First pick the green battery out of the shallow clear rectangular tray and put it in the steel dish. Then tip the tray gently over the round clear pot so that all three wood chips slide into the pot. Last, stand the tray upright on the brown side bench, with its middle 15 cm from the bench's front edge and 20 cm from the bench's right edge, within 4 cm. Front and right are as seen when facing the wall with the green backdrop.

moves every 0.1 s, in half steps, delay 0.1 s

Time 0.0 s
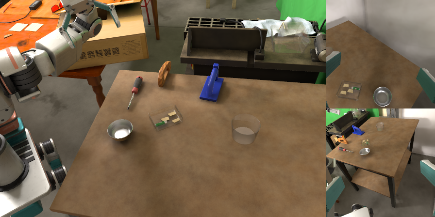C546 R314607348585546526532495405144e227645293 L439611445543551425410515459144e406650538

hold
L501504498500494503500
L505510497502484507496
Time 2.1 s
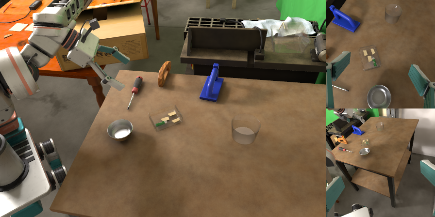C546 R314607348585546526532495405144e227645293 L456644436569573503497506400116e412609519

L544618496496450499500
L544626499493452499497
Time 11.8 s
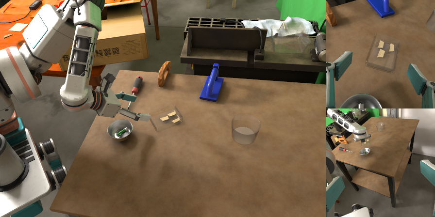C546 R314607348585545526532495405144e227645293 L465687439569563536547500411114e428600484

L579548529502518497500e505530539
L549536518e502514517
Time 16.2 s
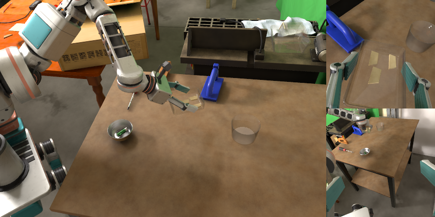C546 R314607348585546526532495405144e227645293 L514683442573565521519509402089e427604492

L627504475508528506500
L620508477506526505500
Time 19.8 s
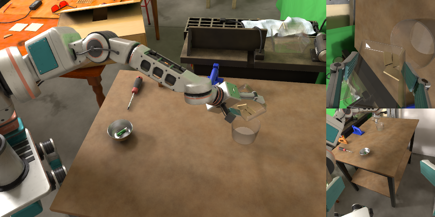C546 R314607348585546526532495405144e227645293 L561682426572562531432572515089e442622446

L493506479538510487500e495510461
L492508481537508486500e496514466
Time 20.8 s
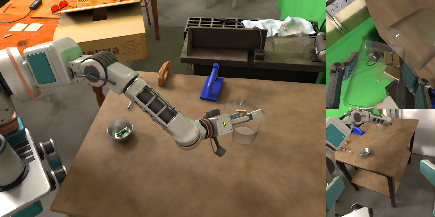C546 R314607348585546526532495405144e227645293 L558685418583526549447565554089e440632429

L492502484528496487500e496556463
L494502488520498490500
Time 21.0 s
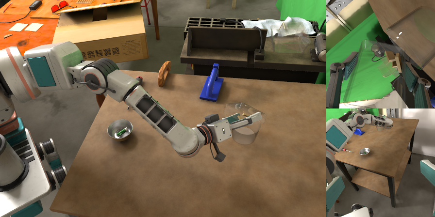C546 R314607348585546526532495405144e227645293 L557686417583516553450561561089e440638425

hold
hold
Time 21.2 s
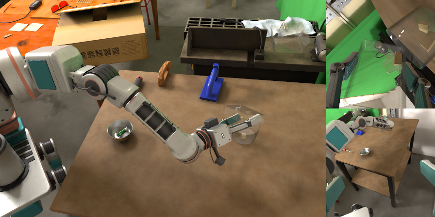C546 R314607348585546526532495405144e227645293 L557686416583513554451560563089e440640423

hold
hold
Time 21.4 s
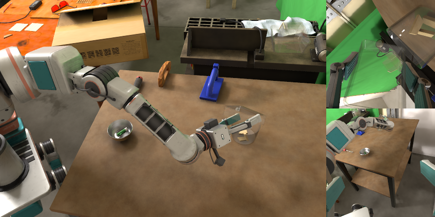C546 R314607348585546526532495405144e227645293 L557686416584512554451560563089e439641423

hold
hold
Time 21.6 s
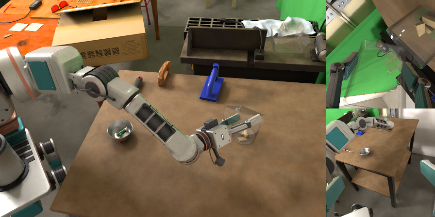C546 R314607348585546526532495405144e227645293 L557686416584512554451560564089e439641423

hold
L496464499495502506500
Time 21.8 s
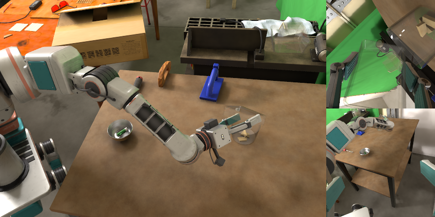C546 R314607348585546526532495405144e227645293 L557686416584512554451560564089e439641423

L488428499490504515500
L481388498484508523500e497372572
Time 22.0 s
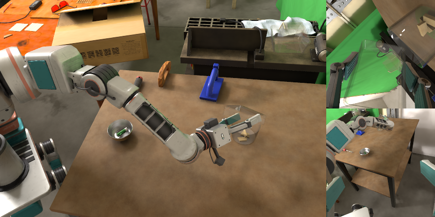C546 R315607348585546526532495405144e227645293 L557684415584513553450559563089e439640423

L470372497479510530500e495368593
L446386491474512536500
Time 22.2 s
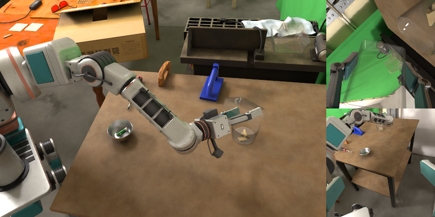C546 R314607348585545526532495405144e227645293 L554672415584524550447559561089e439624432

L423412485471514541500
L397450482466516547500
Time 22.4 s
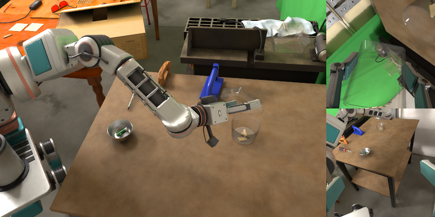C546 R314607348585546526532495405144e227645293 L551665415583533546444558559089e438619436

L381484480461518556500
L373510477457520561500e486456634
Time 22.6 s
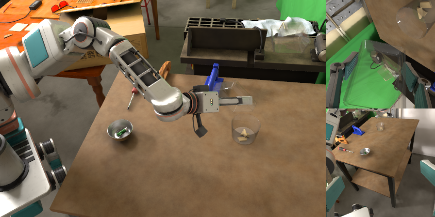C546 R314607348585545527532495405144e227645293 L543661413580547538440556557089e436610445

L369522476455520564500e496486632
L367524475454522565500
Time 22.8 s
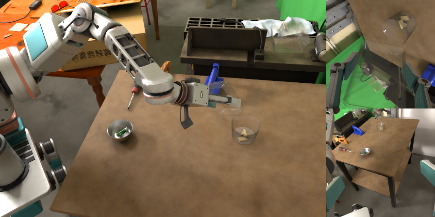C546 R314607348585546527532495405144e227645293 L530663411570567525432551553089e434604461

L367524475452522567500
L367524475452522567500
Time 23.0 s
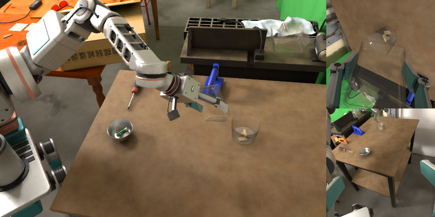C546 R314607348585545526532495405144e227645293 L520664409558580511427546551089e434605471

L367526475454522568500
L367524475455522567500
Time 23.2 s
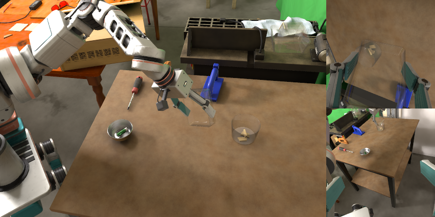C546 R314607348585546526532495405144e227645293 L512666408547588500424541550089e434607476

L366524476455522567500
L365524478454522568500e517588572
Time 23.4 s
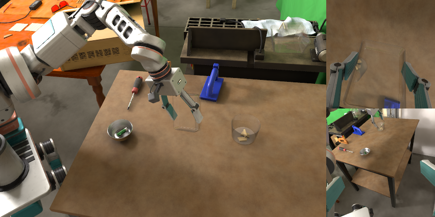C546 R314607348585546527532495405144e227645293 L499668405527595483420531551089e435613486

L366524479454522568500
L368528477454522568500
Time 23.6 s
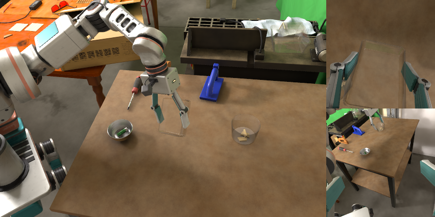C546 R314607348585545526532495405144e227645293 L491669404513595473418526552089e436617489

L369530479454522565500
L368536480456522562500
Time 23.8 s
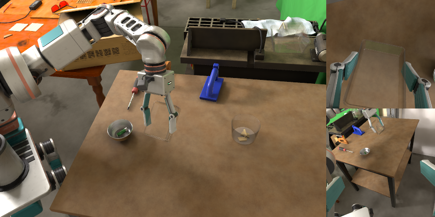C546 R314607348585546526532495405144e227645293 L478672401490590458418516555089e438630497

L367544482461520556500
L367558482471516546500
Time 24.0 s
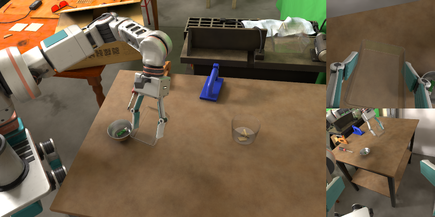C546 R314607348585546526532495405144e227645293 L470674400477584451419512557089e438635499

L368570480477510535500
L372584481483508528500e480660522
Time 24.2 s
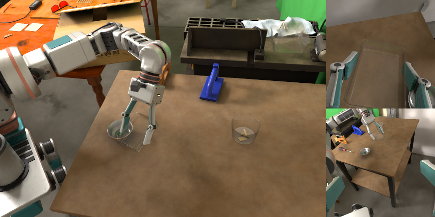C546 R314607348585546526532495405144e227645293 L460679398465576445420506560089e438647502

L381594483484508523500e471650518
L393602487486508522500e462630519
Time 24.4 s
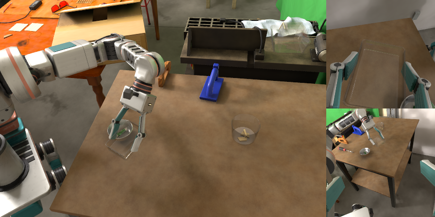C546 R314607348585546526532495405144e227645293 L449685397459571443421504561089e437661504

L405602489487506520500e459616516
L423596491492504514500e460594515
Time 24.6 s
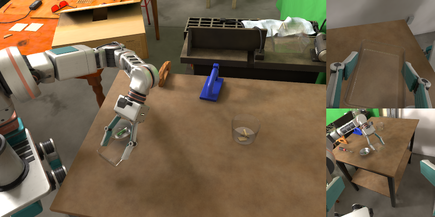C546 R314607348585546526532495405144e227645293 L441694395454566441422502563089e434672505

L442586493
L465570496
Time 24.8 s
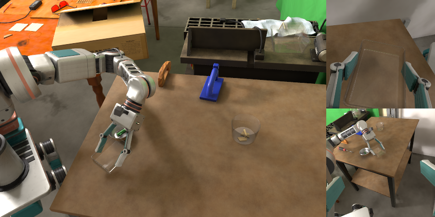C546 R314607348585546526532495405144e227645293 L434703394450562440423500564089e430683507

L481554498
L494536501
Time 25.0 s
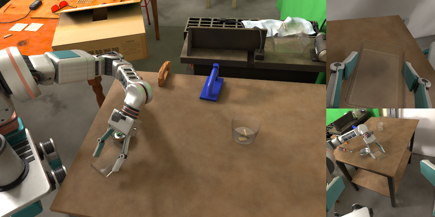C546 R314607348585546526532495405144e227645293 L432707394450562440423500564089e429685507

L500520500500500500500
L500506500
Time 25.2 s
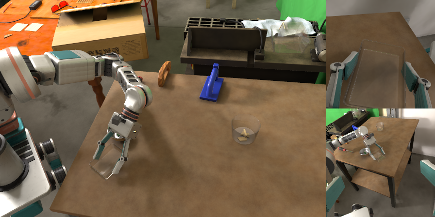C546 R314607348585546526532495405144e227645293 L432710394450562440423500564089e428687508

L500502500
hold
hold
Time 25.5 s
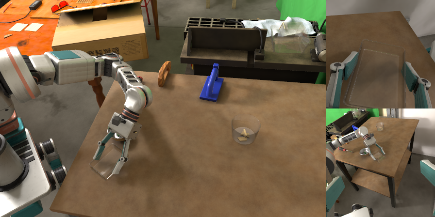C546 R314607348585546526532495405144e227645293 L432710394450562439423500564089e428687508

L500502500500500500531
hold
hold
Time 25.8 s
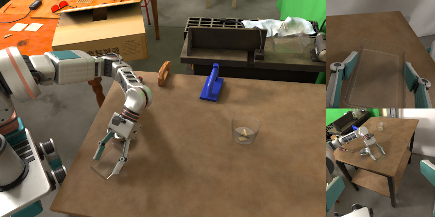C546 R314607348585546526532495405144e227645293 L432710394450562439423500564089e427687508

hold
L500498500
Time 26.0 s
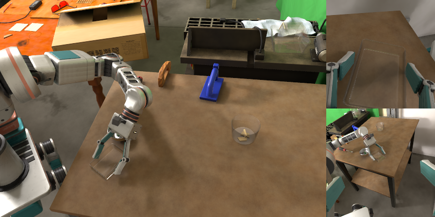C546 R314607348585546526532495405144e227645293 L432710394450562439423500564114e427687508

hold
L502482501
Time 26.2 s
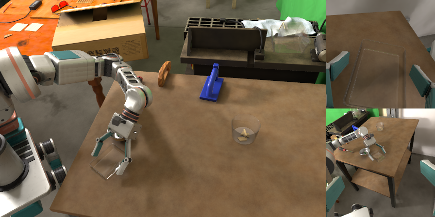C546 R314607348585546526532495405144e227645293 L432710394450562439423500564120e427687508

L505452507
L508418509504500498500
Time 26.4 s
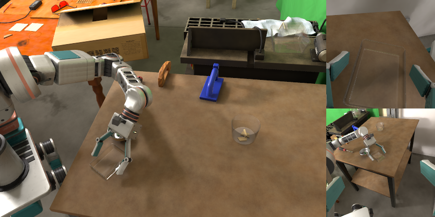C546 R314607348585546526532495405144e227645293 L432709394450562439423500564120e428686508

L510392510512500491500
L508384509518500486500
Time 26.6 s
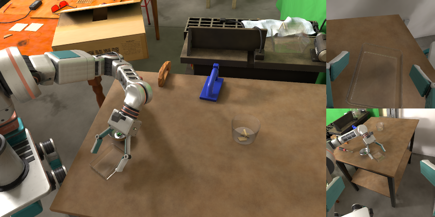C546 R314607348585546526532495405144e227645293 L432704395450562439423500564120e429685508

L505390507522502482500
L502416504521502483500
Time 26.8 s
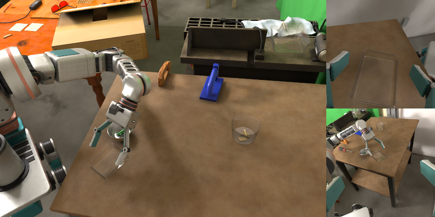C546 R314607348585546526532495405144e227645293 L433695396452566442423500564120e432677507

L500448503
L500478503507500495500
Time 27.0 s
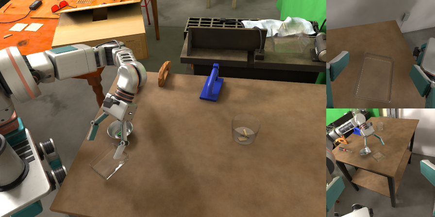C546 R314607348585546526532495405144e227645293 L433687396456572447423500564120e435668506

L502492501
hold
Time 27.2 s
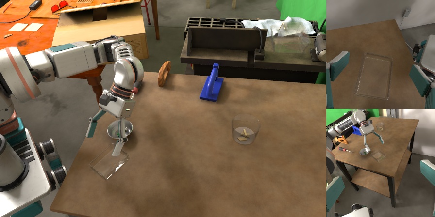C546 R314607348585546526532495405144e227645293 L433685396457575449423500564120e436664505

hold
hold
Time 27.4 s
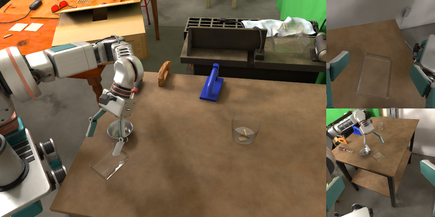C546 R314607348585546526532495405144e227645293 L434684396457575449423500564120e436664505

hold
L500502500
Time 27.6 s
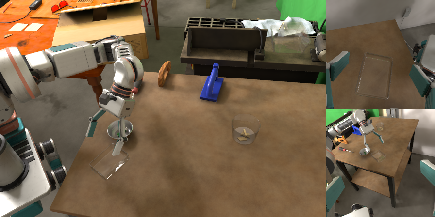C546 R314607348585546526532495405144e227645293 L434684396457575449423500564120e436664505

hold
hold
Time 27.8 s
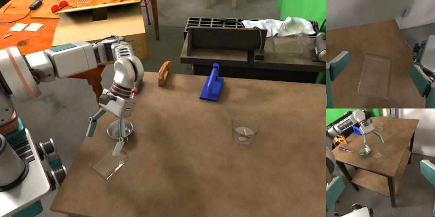C546 R314607348585546526532495405144e227645293 L434684396457575449423500564120e436664505

hold
hold
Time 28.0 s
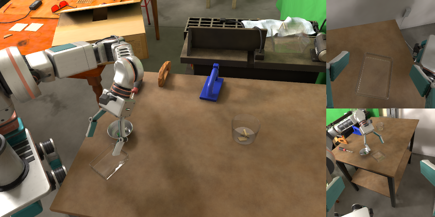C546 R314607348585546526532495405144e227645293 L434684396457575449423500564120e436664505

hold
hold
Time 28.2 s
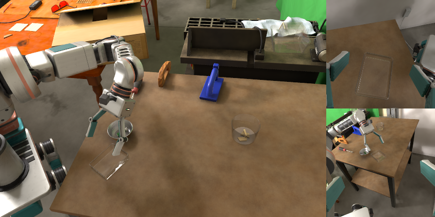C546 R314607348585546526532495405144e227645293 L434684396457575449423500564120e436664505

done
